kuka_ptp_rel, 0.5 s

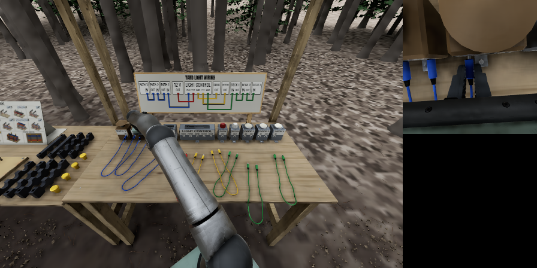R joints -3 61 3 49 -19 54 46, 809 6 49, 31 -20 -93, -54 -84 0, 11. Torso joints 482. Head -33 39. Camera 4 104 665, 66 -42 -63, -54 -84 0

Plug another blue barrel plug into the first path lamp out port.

PTP_REL {A1 0.11, A2 0.62, A3 -0.20, A4 -1.17, A5 -0.03, A6 0.25, A7 -0.12}
GRIP(0.4)
